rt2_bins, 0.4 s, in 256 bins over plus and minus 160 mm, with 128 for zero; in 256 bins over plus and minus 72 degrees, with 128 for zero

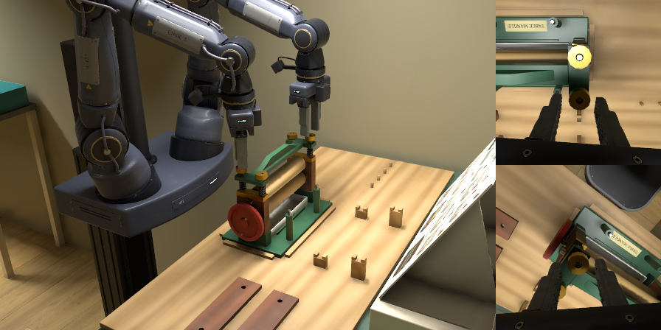R 402 -125 224, 0 0 -100, -64 77 0, 36. L 452 103 224, 0 0 -100, 9 100 0, 36. Base. Camera 995 -989 691, -50 76 -42, 84 54 -5

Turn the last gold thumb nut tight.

0 128 128 128 128 127 205 171 128 128 128 128 128 204 171 128 128 128
